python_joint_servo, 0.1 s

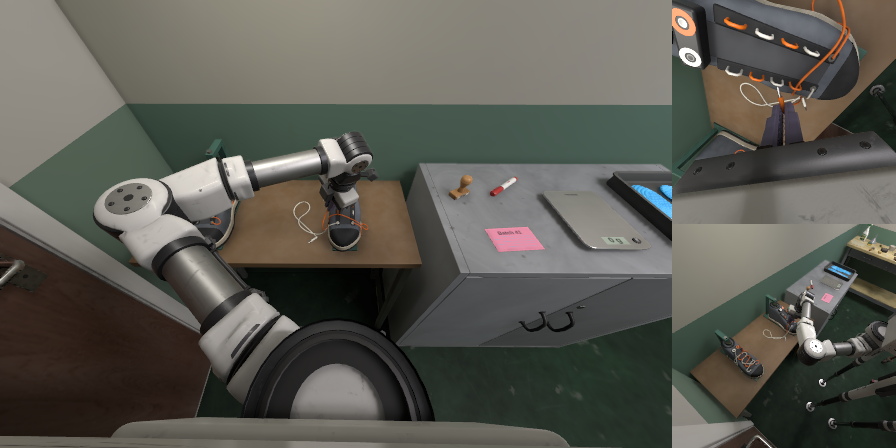R joints -58 99 88 122 100 94 -9, 703 25 132, 25 24 -94, -78 -53 -34, 5. Torso joints 617. Base. Camera 246 1 604, 63 1 -77, 1 -100 0
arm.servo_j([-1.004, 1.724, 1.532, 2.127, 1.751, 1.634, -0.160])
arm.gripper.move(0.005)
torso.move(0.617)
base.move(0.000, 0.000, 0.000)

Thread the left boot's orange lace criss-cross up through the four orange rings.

arm.servo_j([-0.933, 1.766, 1.584, 2.165, 1.839, 1.623, -0.023])
arm.gripper.move(0.000)
torso.move(0.615)
